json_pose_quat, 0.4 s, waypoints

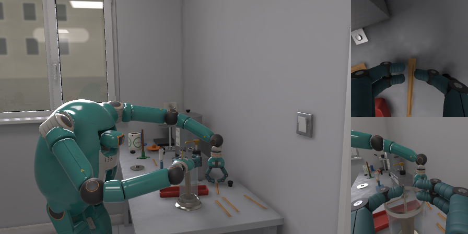R 515 30 232, 0 100 1, 100 0 0, 21, tips 0 -20 129, 12 19 131, -12 19 131. L 585 334 13, -1 0 -100, 98 19 -1, 14, tips 0 16 130, 12 -15 130, -12 -15 131. Base. Camera 840 -1266 614, -28 95 -15, 96 29 -2
{"right": {"position": [0.515, 0.030, 0.232], "rotation": [0.501, -0.497, -0.498, -0.504], "gripper": 0.021, "thumb": [0.000, -0.020, 0.129], "index": [0.012, 0.019, 0.131], "middle": [-0.012, 0.019, 0.131]}, "left": {"position": [0.585, 0.334, 0.013], "rotation": [0.005, -0.637, -0.771, 0.003], "gripper": 0.014, "thumb": [0.000, 0.016, 0.130], "index": [0.012, -0.015, 0.130], "middle": [-0.012, -0.015, 0.131]}, "base": [0.000, 0.000, 0.000]}

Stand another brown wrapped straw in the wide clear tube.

{"right": {"gripper": 0.022, "index": [0.012, 0.019, 0.130], "middle": [-0.012, 0.019, 0.130]}, "left": {"position": [0.590, 0.336, 0.006], "thumb": [0.000, 0.017, 0.130], "middle": [-0.012, -0.014, 0.131]}}
